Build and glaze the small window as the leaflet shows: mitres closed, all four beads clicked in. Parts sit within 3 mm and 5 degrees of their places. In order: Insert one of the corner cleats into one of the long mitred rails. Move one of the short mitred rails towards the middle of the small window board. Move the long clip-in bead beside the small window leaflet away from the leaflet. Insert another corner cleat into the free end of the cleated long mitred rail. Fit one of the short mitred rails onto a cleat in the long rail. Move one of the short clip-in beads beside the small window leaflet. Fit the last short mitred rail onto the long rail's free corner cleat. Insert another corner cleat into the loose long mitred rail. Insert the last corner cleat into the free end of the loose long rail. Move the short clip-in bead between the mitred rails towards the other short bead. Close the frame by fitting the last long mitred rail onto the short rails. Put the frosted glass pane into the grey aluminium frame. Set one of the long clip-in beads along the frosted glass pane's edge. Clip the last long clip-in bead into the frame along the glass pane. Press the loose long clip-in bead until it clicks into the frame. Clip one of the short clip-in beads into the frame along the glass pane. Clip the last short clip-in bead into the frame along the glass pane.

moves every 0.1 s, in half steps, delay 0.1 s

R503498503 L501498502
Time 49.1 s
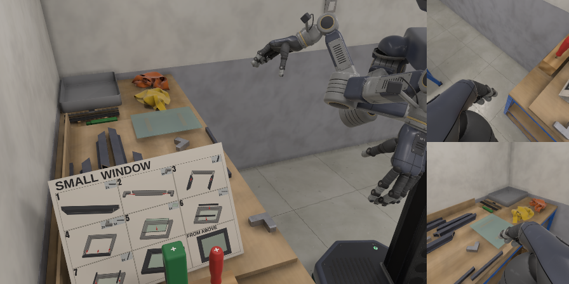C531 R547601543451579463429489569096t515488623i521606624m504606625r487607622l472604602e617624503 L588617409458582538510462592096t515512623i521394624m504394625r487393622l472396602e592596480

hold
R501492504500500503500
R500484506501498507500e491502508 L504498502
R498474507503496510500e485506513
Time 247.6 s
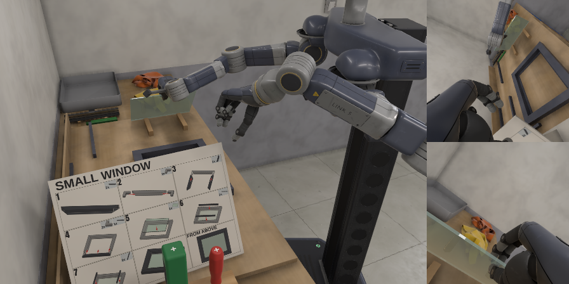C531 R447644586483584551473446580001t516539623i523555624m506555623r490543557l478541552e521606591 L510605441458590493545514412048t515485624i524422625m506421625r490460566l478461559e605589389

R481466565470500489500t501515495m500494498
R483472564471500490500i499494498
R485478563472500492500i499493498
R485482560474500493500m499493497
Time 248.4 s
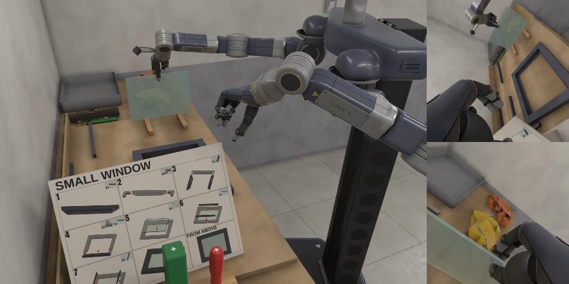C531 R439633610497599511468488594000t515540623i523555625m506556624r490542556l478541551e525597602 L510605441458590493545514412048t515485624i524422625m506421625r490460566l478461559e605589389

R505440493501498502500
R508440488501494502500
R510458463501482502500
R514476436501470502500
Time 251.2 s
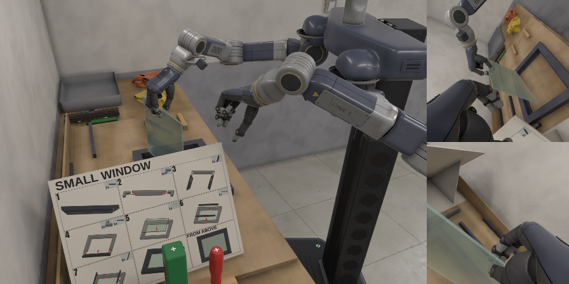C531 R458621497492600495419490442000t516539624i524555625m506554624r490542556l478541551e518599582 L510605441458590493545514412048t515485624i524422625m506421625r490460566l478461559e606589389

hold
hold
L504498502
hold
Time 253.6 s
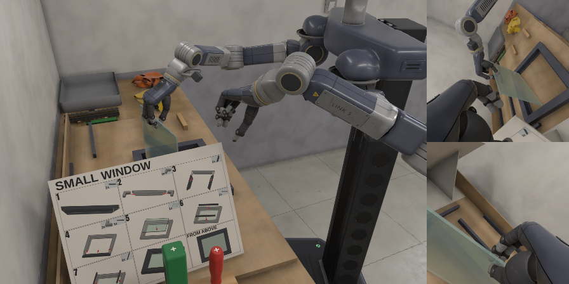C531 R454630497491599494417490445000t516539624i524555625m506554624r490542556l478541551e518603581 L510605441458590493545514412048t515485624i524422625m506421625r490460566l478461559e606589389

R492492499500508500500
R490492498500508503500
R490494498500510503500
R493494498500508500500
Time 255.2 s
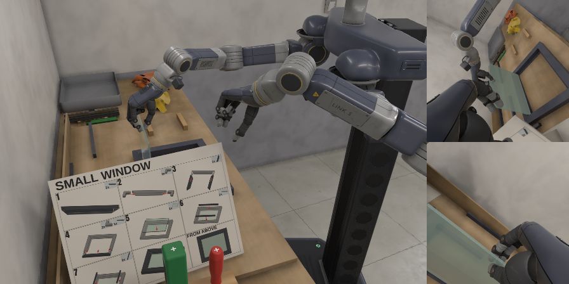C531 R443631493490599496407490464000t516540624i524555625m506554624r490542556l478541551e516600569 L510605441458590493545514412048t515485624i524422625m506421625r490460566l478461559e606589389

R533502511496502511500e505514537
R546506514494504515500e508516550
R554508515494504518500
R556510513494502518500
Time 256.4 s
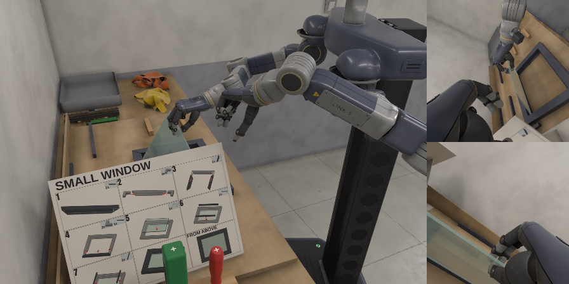C531 R471640501450585483419448472000t515539624i524554625m505554624r490542556l478541551e528622595 L510605441458590493545514412048t515485624i524422625m506421625r490460566l478461559e605589389

R550548516495500519500e549558521
R547552516496500517500e549552519
R540552513496500514500t502520491i498495497m500493496e545544517
R534548513498500510500e539534512
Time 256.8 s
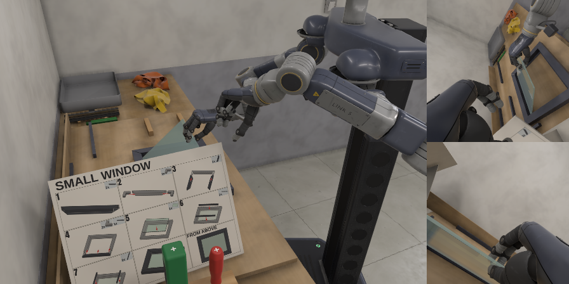C531 R481650504438576479428435475000t515538624i524553625m505553624r490542556l478541551e539635600 L510605441458590493545514412048t515485624i524422625m506421625r490460566l478461559e605589389

R529546510500500506500e530524508
R523542509500500503500
R519538507
R518536506t502521492i500496499m500494497
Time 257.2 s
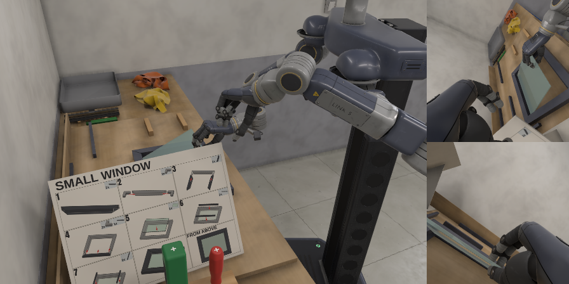C531 R487661506434572477432430476001t515537624i523553624m505553623r490542556l478541551e546641603 L510605441458590493545514412048t515485624i524422625m506421625r490460566l478461559e605589389

R515536506
R515532506499500496500
R509520505
hold
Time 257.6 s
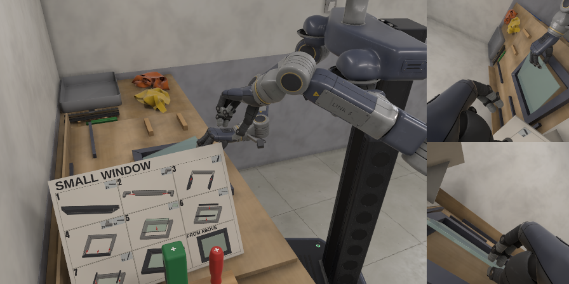C531 R490669507433571477433430477004t515535625i524554625m505555624r490542556l478541551e550644603 L510605441458590493545514412048t515485624i524422625m506421625r490460566l478461559e605589389

hold
hold
R498498501
R494498500
hold
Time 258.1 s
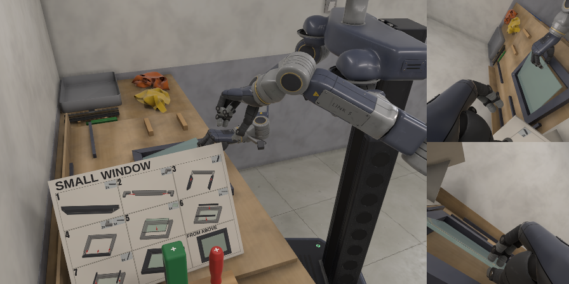C531 R490669507434571477433430477005t515534625i524554625m505555623r490542556l478541551e550644603 L510605441458590493545514412048t515485624i524422625m506421625r490460566l478461559e605589389

hold
Rt502524491i499496499m500493498
hold
R500502500t502518494i499497499m500495499
R500502500502500496500t500506498i500499499m500498499
R500500500502500493500t500499500i500501500m500501500
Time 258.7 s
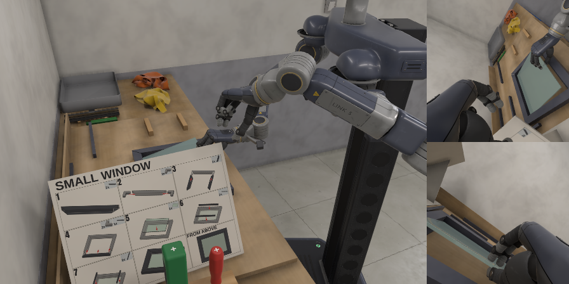C531 R489669507434571477433430477005t516534625i524554625m506555624r490542556l478541551e550644603 L510605441458590493545514412048t515485624i524422625m506421625r490460566l478461559e605589389

R497498500502500490500t500498500i500502500m500502500
R498496501504500492500t500499499i500504500m500504500
R500496503504500492500t500499499i500505500m500505500
R500496503502500493500t500493499i500514501m500513501r500500503l500500503e486488499
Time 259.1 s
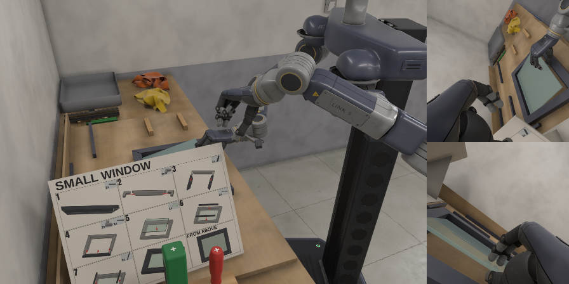C531 R489670507437575478429434476013t515528626i524555624m506557623r490542556l478541551e549644603 L510605441458590493545514412048t515485624i524422625m506421625r490460566l478461559e605589389

R501494502502500493500t500493499i500514501r500499504l500499503
R501496502502500493500t500495498m501509501r500498507l501498506
R498498501502500493500m501504501r500499504l501499504
R498498501502500493500t500502499r500500504l500500503
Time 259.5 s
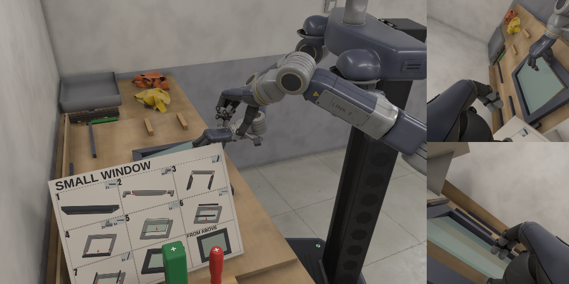C531 R488670507441578480426438475036t515519624i524570625m506569624r490541560l478540554e547642603 L510605441458590493545514412048t515485624i524422625m506421625r490460566l478461559e605589389

R501498502502500493500r500500502l500500502
R501498502502500493500t500504500r500500502
R501496502502500493500t500505500r500500502
R501496502503500495500r500500502l501500501
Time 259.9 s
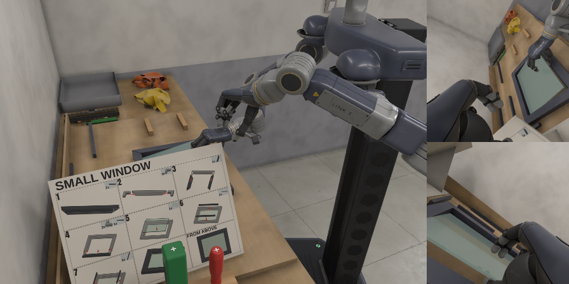C531 R488670506445582481423442474038t515518624i524571625m507571625r490541564l478540558e545641602 L510605441458590493545514412048t515485624i524422625m506421625r490460566l478461559e605589389

R500496503500500494500t499506500
R498496501500500494500t499507500r500499501
R498496501503500495500
R500498503502500493500t500508499
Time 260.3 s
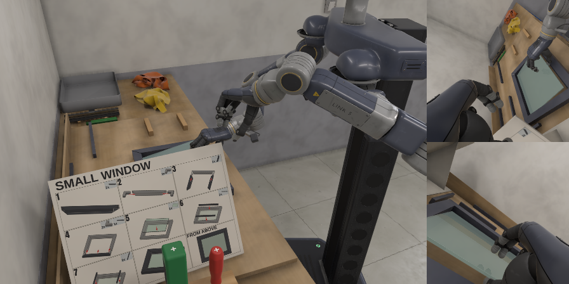C531 R488670506449584482420446473037t515518625i524571625m507571625r490541566l479540559e544640602 L510605441458590493545514412048t515485624i524422625m506421625r490460566l478461559e605589389

R501496504500502494500t500509499l500499501
R505494506t500509499
R509492505502500499500t500509499
R514494507
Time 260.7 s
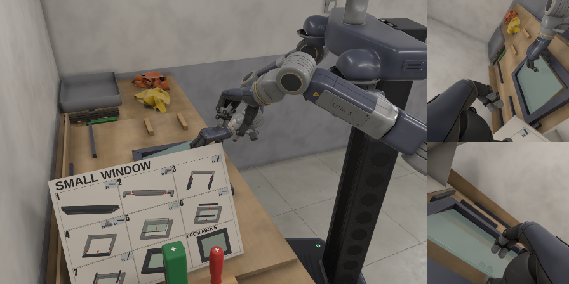C531 R488670507452586483418449473034t515522625i524571625m507571625r490540566l479539560e543639602 L510605441458590493545514412048t515485624i524422625m506421625r490460566l478461559e605589389

R516494507
R518492506
R522490508t500504499
R522492508t500500499
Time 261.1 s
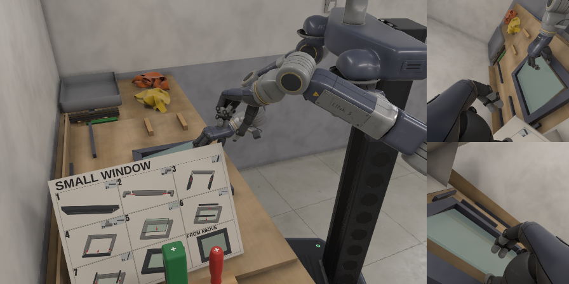C531 R491669508452586484418450472030t515526624i524571625m507571625r490540566l479539560e544639603 L510605441458590493545514412048t515485624i524422625m506421625r490460566l478461559e605589389

R515494506t500495500
Rt500495501
Rt500496501
hold
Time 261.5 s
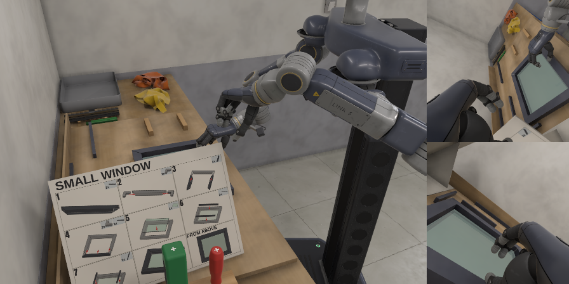C531 R494667509453587484418450472032t515524624i524571625m507571625r490540566l479539560e545639604 L510605441458590493545514412048t515485624i524422625m506421625r490460566l478461559e605589389

hold
hold
R501500502
hold
R501500502
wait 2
R505470512502498499500e490478513
R508438525504496499500e483460527
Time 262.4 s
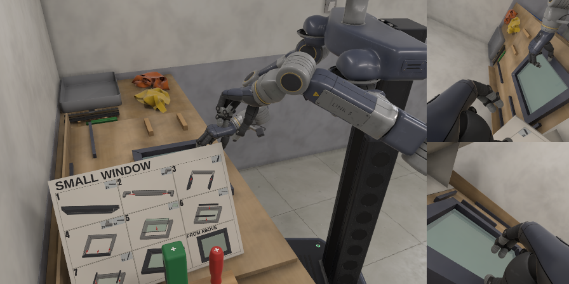C531 R494667509453587484418450472033t515522624i524571625m507571625r490540566l479539560e545639604 L510605441458590493545514412048t515485624i524422625m506421625r490460566l478461559e605589389

R511416541506492498500e486444543
R514404554507490496500e494430555
R514396561510490497500e499416558
R516396560512488495500e506408557
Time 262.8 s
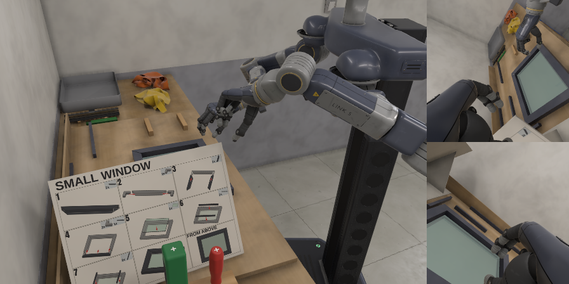C531 R496648519455588486419453464033t515522624i524571625m507571625r490540566l479539560e543627613 L510605441458590493545514412048t515485624i524422625m506421625r490460566l478461559e605589389

R515398558512488495500e516404557
R516400560510488497500e534398560
R518404566512488495500
R521410571513486497500
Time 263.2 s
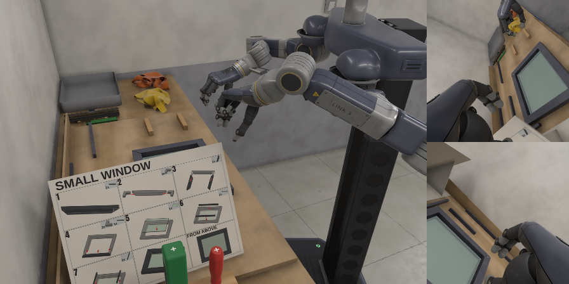C531 R498625532459590490422459453033t515522624i524571625m507571625r490540566l479539560e547606626 L510605441458590493545514412048t515485624i524422625m506421625r490460566l478461559e605589389

R523416577513484497500
R524424584515482496500
R525434592517480496500
R524444597519480497500
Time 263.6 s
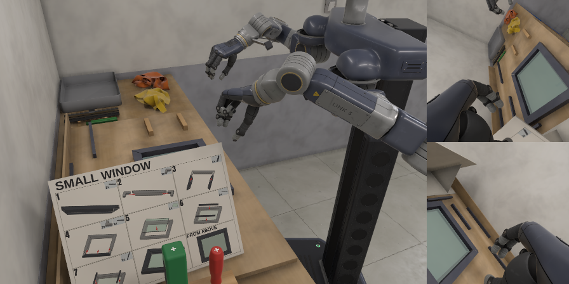C531 R503607550461592496428467439033t515522624i524571625m507571625r490540566l479539560e567591638 L510605441458590493545514412048t515485624i524422625m506421625r490460566l478461559e605589389

R526464606520478499500
R527486613521476500500
R527508613520474502500
R526524606518476500500e556564492
